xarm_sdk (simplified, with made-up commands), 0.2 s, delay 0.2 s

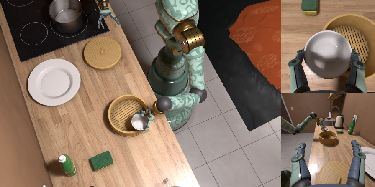R 336 -91 249, 16 98 -9, 99 -15 8, 83, tips 0 -49 96, 0 49 97. L 373 374 112, 63 -3 -78, -6 -100 0, 77, tips 0 48 97, 0 -40 97. Camera 595 822 1587, -17 -36 -92, -92 40 2
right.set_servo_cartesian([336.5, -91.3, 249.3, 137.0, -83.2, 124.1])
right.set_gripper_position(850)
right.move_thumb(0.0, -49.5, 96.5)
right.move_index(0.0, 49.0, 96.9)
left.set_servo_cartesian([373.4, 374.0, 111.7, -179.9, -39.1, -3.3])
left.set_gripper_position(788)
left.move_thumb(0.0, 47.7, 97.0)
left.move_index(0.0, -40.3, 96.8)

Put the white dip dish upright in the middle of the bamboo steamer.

right.set_servo_cartesian([336.7, -91.7, 249.4, 136.6, -83.2, 124.6])
left.set_servo_cartesian([401.1, 304.0, 109.3, -180.0, -39.1, -3.3])
left.set_gripper_position(633)
left.move_thumb(0.0, 30.9, 100.9)
left.move_index(0.0, -13.0, 95.8)
